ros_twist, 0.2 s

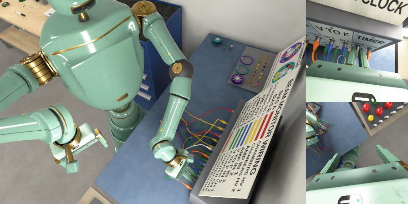R 418 -224 406, 0 0 -100, 0 -100 0, 110. L 619 50 132, 62 25 -74, 38 -93 0, 11. Base. Camera 750 -115 993, -52 23 -82, 55 83 -11

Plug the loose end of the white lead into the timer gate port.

right_twist: {linear: {x: 0.000, y: 0.000, z: 0.000}, angular: {x: 0.00, y: 0.00, z: 0.00}}
right_gripper: {position: 0.110}
left_twist: {linear: {x: 0.015, y: 0.004, z: 0.000}, angular: {x: 0.00, y: 0.00, z: 0.00}}
left_gripper: {position: 0.000}
cmd_vel: {linear: {x: 0.000, y: 0.000}, angular: {z: 0.00}}
